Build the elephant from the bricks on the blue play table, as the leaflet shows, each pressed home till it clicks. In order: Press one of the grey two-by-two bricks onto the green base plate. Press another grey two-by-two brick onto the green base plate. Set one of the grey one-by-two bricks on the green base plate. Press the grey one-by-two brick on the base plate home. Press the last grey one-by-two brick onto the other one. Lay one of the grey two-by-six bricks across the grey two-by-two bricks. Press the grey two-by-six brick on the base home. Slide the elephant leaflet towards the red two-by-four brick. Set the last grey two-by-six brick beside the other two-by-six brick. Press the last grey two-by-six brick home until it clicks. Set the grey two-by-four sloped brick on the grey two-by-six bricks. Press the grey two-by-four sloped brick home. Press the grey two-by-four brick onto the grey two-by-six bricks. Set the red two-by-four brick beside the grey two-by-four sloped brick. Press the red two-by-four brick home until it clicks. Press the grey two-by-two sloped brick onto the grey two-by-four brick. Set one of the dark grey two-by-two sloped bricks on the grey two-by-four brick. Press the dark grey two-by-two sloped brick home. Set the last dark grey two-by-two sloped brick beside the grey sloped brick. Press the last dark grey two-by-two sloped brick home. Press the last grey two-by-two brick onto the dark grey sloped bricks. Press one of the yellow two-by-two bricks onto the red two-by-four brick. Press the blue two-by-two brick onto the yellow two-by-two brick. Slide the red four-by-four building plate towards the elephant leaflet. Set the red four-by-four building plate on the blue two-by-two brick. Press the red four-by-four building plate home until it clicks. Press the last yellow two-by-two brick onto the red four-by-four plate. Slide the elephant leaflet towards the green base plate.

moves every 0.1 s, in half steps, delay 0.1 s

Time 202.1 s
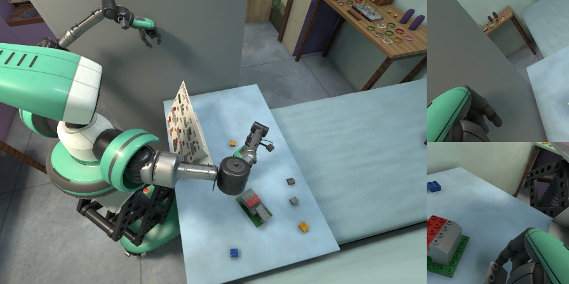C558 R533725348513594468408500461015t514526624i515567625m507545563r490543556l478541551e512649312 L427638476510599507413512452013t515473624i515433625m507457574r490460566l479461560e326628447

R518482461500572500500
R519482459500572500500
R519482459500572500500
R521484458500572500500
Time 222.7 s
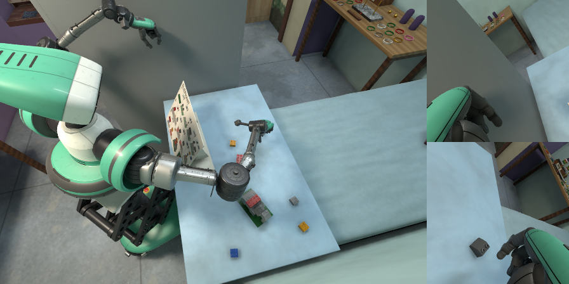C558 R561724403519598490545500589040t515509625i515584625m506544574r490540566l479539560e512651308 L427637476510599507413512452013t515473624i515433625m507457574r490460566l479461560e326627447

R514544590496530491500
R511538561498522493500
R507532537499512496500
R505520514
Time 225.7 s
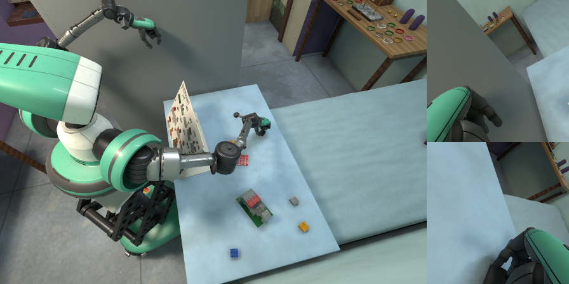C558 R565742419520597484563500578015t515526624i515568625m506544572r490540564l479539558e508663335 L427638476510599507413512452013t515473624i515433625m507457574r490460566l479461560e326627447

Rm500500497r500500497l501500497
Rm500500497
Rm500500497r500500497
Rm500500497r500500497l500500498
hold
Rm500500497r500501497l500501498
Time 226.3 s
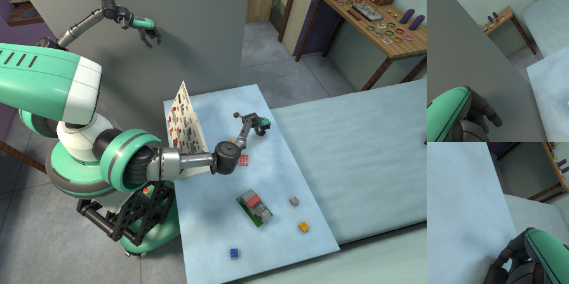C558 R565742419520597484563500578014t515527624i515568625m507544567r491540559l479539554e508663335 L427638476510599507413512452013t515473624i515433625m507457574r490460566l479461560e326627447

hold
R501500498
R501482498m500501498r499501499l500501499
R500460494500502500500t501515496i502485496
R498444468500516500500t501509498i502490498m500501498r499501499e518466461
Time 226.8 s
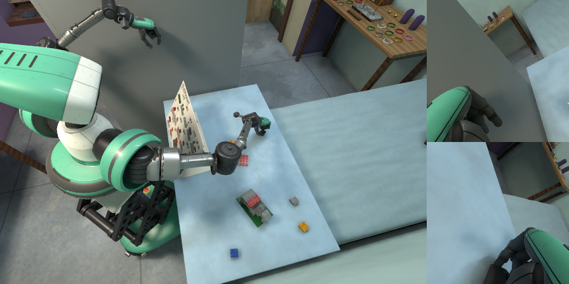C558 R565740418520597484563500578014t515527624i515568625m507544564r490541557l479540552e508663335 L427638476510599507413512452013t515473624i515433625m507457574r490460566l479461560e326627447

R494442434498532499500t501507499i502492499r500501499l500501499
R492454403498548499500t501508498i502491498
R492468386500556500500t501511497i502489497r500501499
R490480378500562500500t501513497i501487497
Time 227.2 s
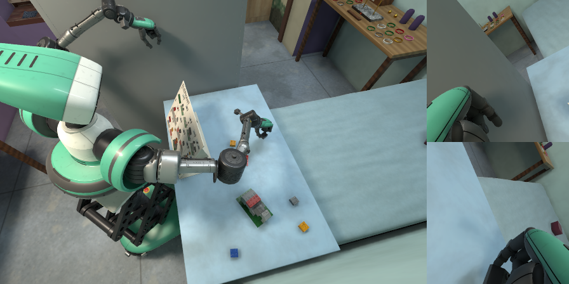C558 R563729404516596479580500560016t515526624i516568625m507545562r490542556l478542551e511657324 L427637476510599507413512452013t515473624i515433625m507457574r490460566l479461560e326627447

R491482376498562501500t501515496i501486496
R491480376498564501500t502517496i502484496
R491482374498564501500t502519495i503482495
R489482375498564501500
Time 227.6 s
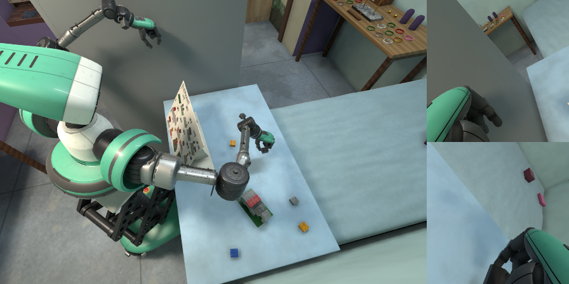C558 R561726382507597475597499526015t515527624i515568625m507545562r490543556l478542551e511653309 L427638476510599507413512452013t515473624i515433625m507457574r490460566l479461560e326627447

R491482374498562501500t501518495
R490482373498562501500
R491480374498562501500
R491480374499564502500
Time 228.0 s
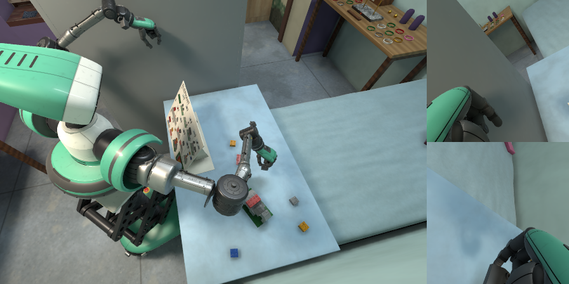C558 R558722357496597474598500482014t515527624i516568625m507545562r490543556l478542551e509648296 L427638476510599507413512452013t515473624i515433625m507457574r490460566l479461560e326627447

R490482371499564502500
R490482373498562501500
R491482376498560501500
R492488388500556500500
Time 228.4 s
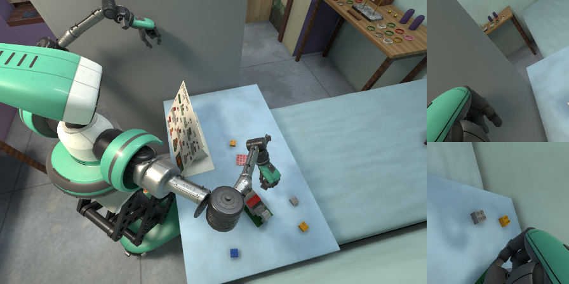C558 R555719331485597479582500442014t514527624i516568625m507545562r490543556l478542551e505642285 L427638476510599507413512452013t515473624i515433625m507457574r490460566l479461560e326627447

R494496405500546500500e479486463
R494508436498530501500t502515496i501485496
R496518466499516502500t502509498i501490498
R498516485t502507498i501492498
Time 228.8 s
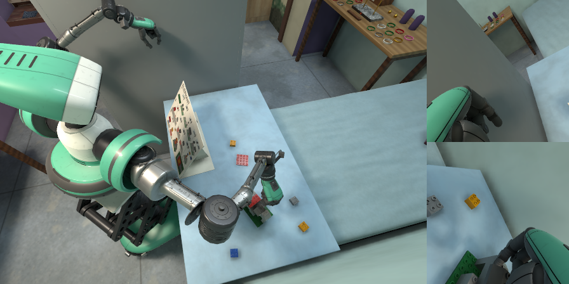C558 R553718313479597485559501419015t514527624i515568625m507545562r490543556l478542551e500638278 L427637476510599507413512452013t515473624i515433625m507457574r490460566l479461560e326627447

Ri501492498
R500500500
hold
R500502500
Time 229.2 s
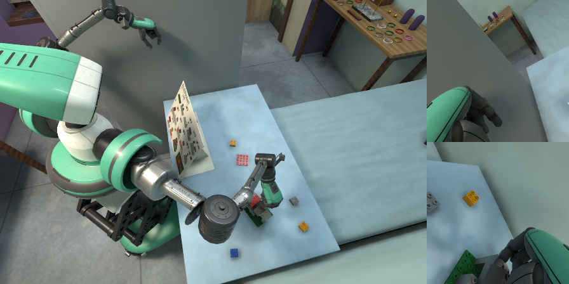C558 R553720311478596486557501418016t516526624i515568625m507545562r490543556l478542551e500638278 L427638476510599507413512452013t515473624i515433625m507457574r490460566l479461560e326627447

R501508496
R500514494498498499500
R498516491
R498516491
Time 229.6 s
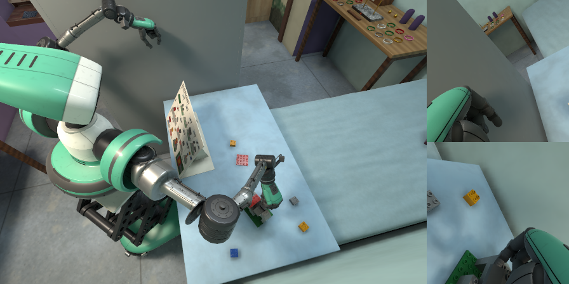C558 R553722310478596485558500418016t516526624i515568625m507545562r490543556l478542551e500638278 L427638476510599507413512452013t515473624i515433625m507457574r490460566l479461560e326627447

R502514494
R501510496
R501506498
R500504500t499508498
